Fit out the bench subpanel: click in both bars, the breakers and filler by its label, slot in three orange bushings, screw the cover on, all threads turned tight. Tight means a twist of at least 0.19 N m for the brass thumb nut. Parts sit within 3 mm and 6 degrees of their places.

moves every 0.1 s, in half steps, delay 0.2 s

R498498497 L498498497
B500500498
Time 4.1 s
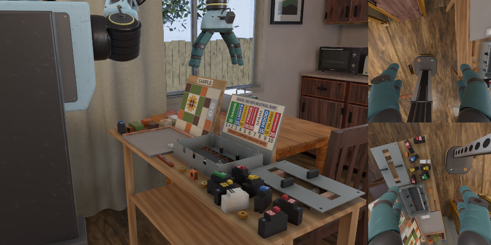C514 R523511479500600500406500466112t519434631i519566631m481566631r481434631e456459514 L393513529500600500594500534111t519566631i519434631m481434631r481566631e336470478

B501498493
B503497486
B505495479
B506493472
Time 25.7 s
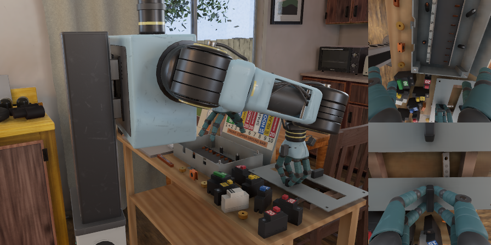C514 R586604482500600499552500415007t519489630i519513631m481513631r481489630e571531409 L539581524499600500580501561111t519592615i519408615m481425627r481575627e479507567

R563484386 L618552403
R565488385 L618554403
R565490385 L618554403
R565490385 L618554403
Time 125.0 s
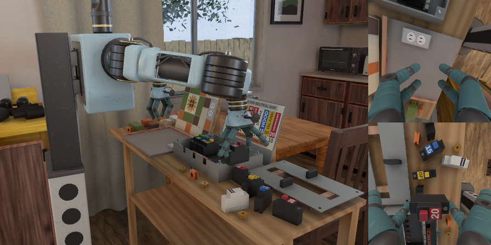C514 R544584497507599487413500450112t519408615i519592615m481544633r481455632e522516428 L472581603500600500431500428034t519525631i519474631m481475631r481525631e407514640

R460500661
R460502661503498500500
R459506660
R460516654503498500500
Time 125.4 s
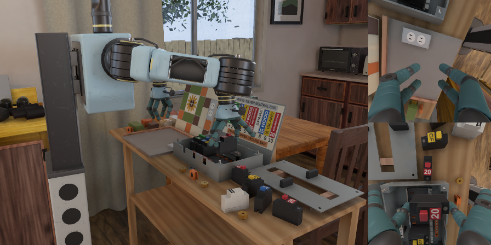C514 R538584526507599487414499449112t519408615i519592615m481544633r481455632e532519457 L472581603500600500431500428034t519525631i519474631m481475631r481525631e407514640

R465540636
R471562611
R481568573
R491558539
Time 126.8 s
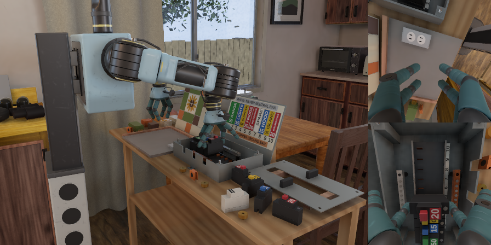C514 R531597554507599488415500448112t519408615i519592615m481544633r481455632e528527485 L472581603500600500431500428034t519525631i519474631m481475631r481525631e407514640

R501498494
hold
hold
hold
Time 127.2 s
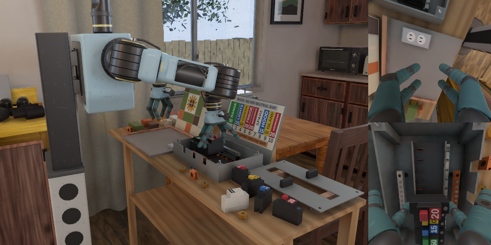C514 R531597554507599488415500448112t519408615i519592615m481544633r481455632e528527485 L472581603500600500431500428034t519525631i519474631m481475631r481525631e407514640

R497502502496500508500
R496506508490502514500
R496514508
R498518504
R500518500
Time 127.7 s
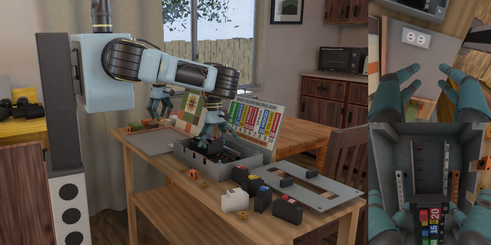C514 R531598554503599485415495448112t519408615i519592615m481544633r481455632e527528488 L472581603500600500431500428034t519525631i519474631m481475631r481525631e407514640

R499516498
R504510499
R507506503
R503504500505500494500
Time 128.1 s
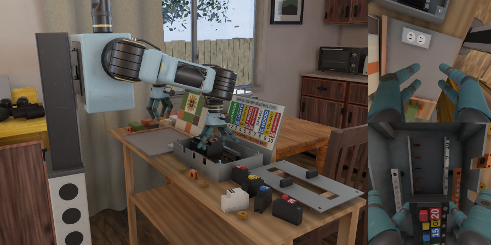C514 R531601555501599484414492449112t519408615i519592615m481544633r481455632e526529489 L472581603500600500431500428034t519525631i519474631m481475631r481525631e407514640

R496508498508500487500
R493514493508500487500
R494520495506500491500
R495524493
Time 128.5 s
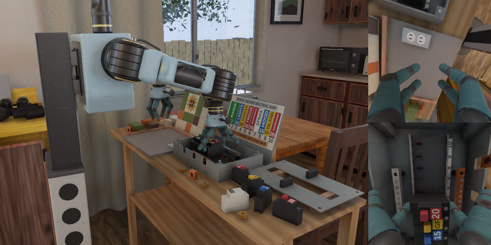C514 R531602555503599485414495449112t519408615i519592615m481545633r481456632e526529489 L472581603500600500431500428034t519525631i519474631m481475631r481525631e407514640

R497528495
R497528495
hold
R497506495i500502498
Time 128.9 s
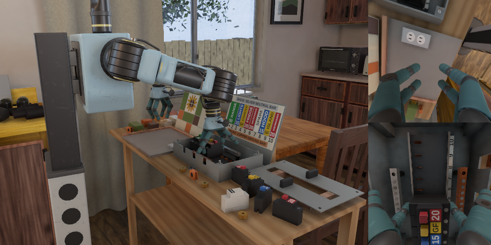C514 R530605555507599488414500449112t519408615i519592615m481544632r481456632e526531488 L472581603500600500431500428034t519525631i519474631m481475631r481525631e407514640

R498498494i500502497
R498494494
R498492497i500500499
R498492497
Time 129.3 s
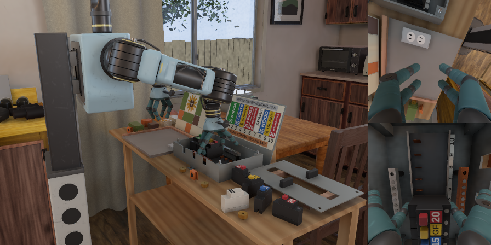C514 R530605555507599488414500449112t519408615i519592615m481544632r481456632e526530487 L472581603500600500431500428034t519525631i519474631m481475631r481525631e407514640

Ri500502499
hold
hold
hold
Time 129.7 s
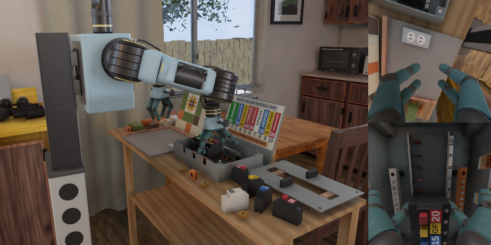C514 R530604555507599488414500449112t519408615i519591615m481544632r481456632e526530487 L472581603500600500431500428034t519525631i519474631m481475631r481525631e407514640

Ri500499501m500509500r500493500
Rm500512499r500489499
Rm500514498r500488499
Rm500509498r500492499
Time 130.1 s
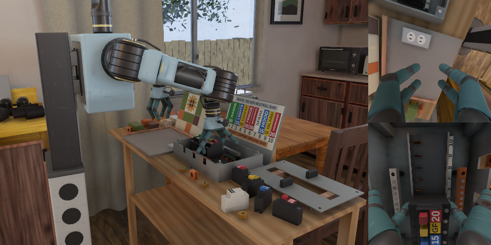C514 R530604555507599487414500449112t519408615i519593614m481546633r481454632e526530487 L472581603500600500431500428034t519525631i519474631m481475631r481525631e407514640

Rm500501499r500499500
Rm500496500r500503500
Rm500494500r500504500
Rm500496500
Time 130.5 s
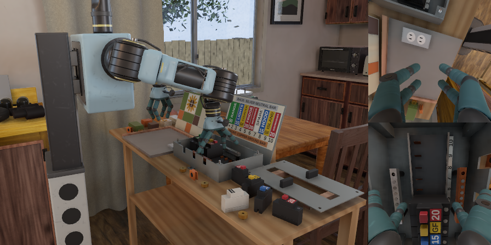C514 R530604555507599488414500449112t519408615i519593615m481554631r481446631e526530487 L472581603500600500431500428034t519525631i519474631m481475631r481525631e407514640

Rm500499500
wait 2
R499484496
R499466496
R498444497
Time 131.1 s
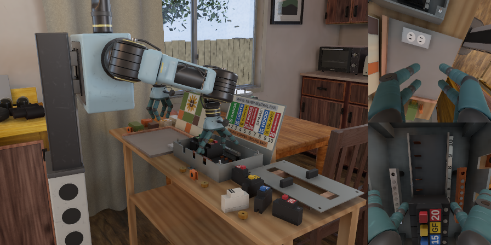C514 R530604555507599487414500449112t519408615i519593615m481551631r481448631e526530487 L472581603500600500431500428034t519525631i519474631m481475631r481525631e407514640

R495432496
R481436487
R465450476
R447470464
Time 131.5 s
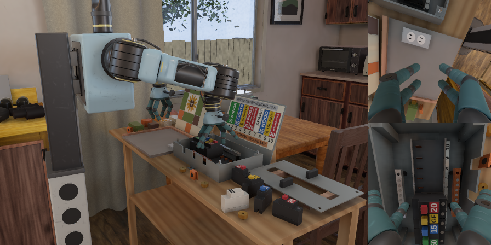C514 R530595555508599488414500449112t519408615i519593615m481551631r481448631e528526485 L472581603500600500431500428034t519525631i519474631m481475631r481525631e407514640

R438484458
R434498456
R439506460
R465516478
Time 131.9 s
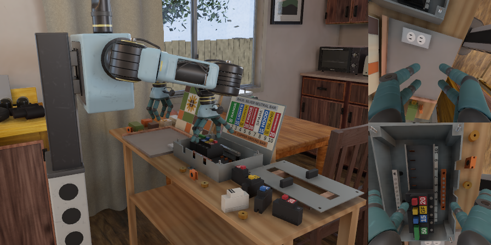C514 R523590550508599488414501449112t519408615i519593615m481551631r481448631e529525482 L472581603500600500431500428034t519525631i519474631m481475631r481525631e407514640

R494522495
R508524504
R508524504
R503524500
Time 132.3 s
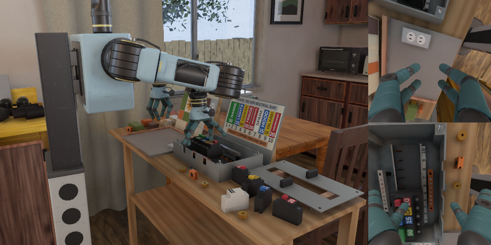C514 R517592546508599488414500449112t519408615i519593615m481551631r481448631e530526479 L472581603500600500431500428034t519525631i519474631m481475631r481525631e407514640

R500524497
R499526496
R502530496r500503501
R503532498r500505502
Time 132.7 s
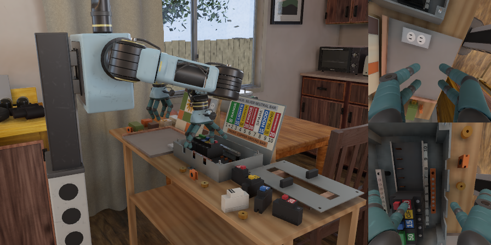C514 R518595547508599489414501448112t519408615i519593615m481551631r481447630e529527480 L472581603500600500431500428034t519525631i519474631m481475631r481525631e407514640

R503532498r500508503
Rr500508504
R503526498r500507504 L504502502500500500500
R504512499
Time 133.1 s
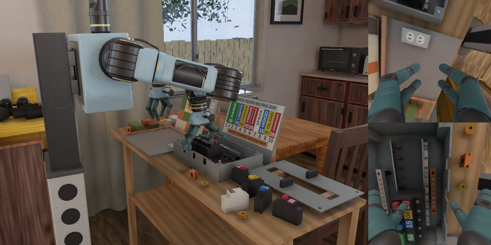C514 R518596547511599492414505449112t519408615i519593615m481551631r481447630e529528479 L471581602500600500431500428034t519525631i519474631m481475631r481525631e407514640

R504498499r500507504
R504486499r500507504 L504500502
R502478499
R499480496
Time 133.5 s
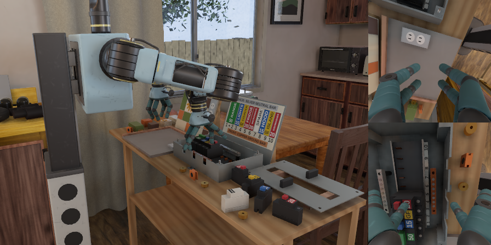C514 R518596547510599491414505449112t519408615i519593615m481551631r481449632e529527479 L472581603500600500431500428034t519525631i519474631m481475631r481525631e407514640

Rr500500499
Rr500496498
Rr500495497
hold
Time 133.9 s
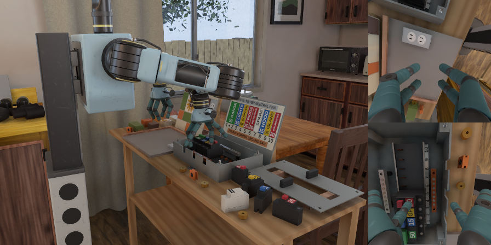C514 R518593547508599488414501449112t519408615i519593615m481551631r481454634e530526480 L472581603500600500431500428034t519525631i519474631m481475631r481525631e407514641

hold
R505486487500504500500
R514474468497510500500
R532470431496522498500
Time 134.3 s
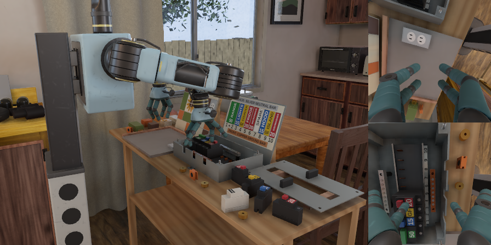C514 R518593547507599488414500449112t519408615i519593615m481551631r481449631e530526480 L472581603500600500431500428034t519525631i519474631m481475631r481525631e407514640

R549476396492536496500e516476415
R565486370489548495500
R571494358487556495500
R573498352485560496500
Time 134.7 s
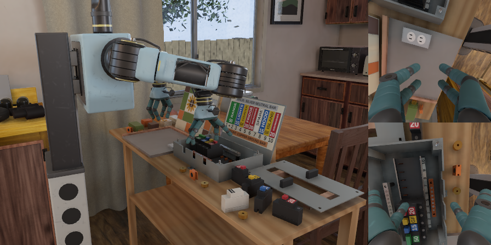C514 R524589536507599484408500460112t519408615i519593615m481551631r481449631e532523467 L472581603500600500431500428034t519525631i519474631m481475631r481525631e407514640

R574500349483560497500
R574502349483560500500
R574504349483560500500
R575504348484560502500
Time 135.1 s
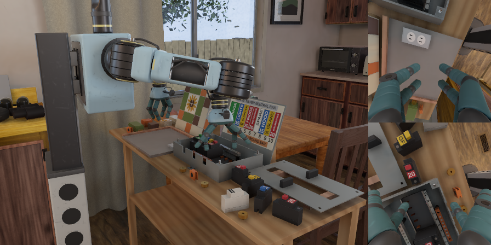C514 R535588513502597476400500491112t519408615i519593615m481551631r481449631e530521449 L472581603500600500431500428034t519525631i519474631m481475631r481525631e406514640

R575502348484560502500
R575502348485560503500
R575502348483560504500
R575502348483560504500
